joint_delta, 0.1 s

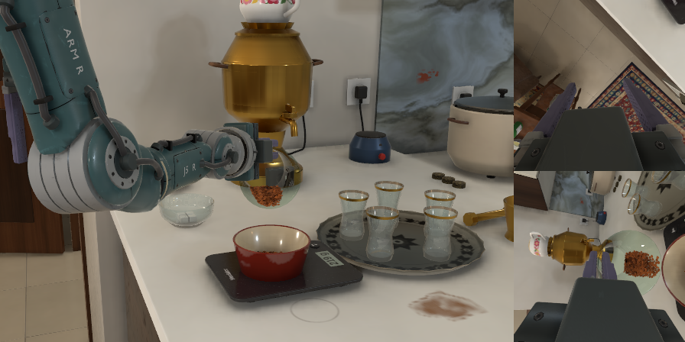R joints 0 11 -2 87 12 -8 84, 490 -237 201, 98 3 -19, -18 -11 -98, 8. L joints 68 11 -85 110 70 -97 97, 241 -1 219, 0 0 -100, 0 -100 0, 80. Torso joints 846. Camera -350 -593 419, 88 40 -27, 41 -91 1

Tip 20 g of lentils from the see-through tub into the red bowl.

R531517494566459325516493
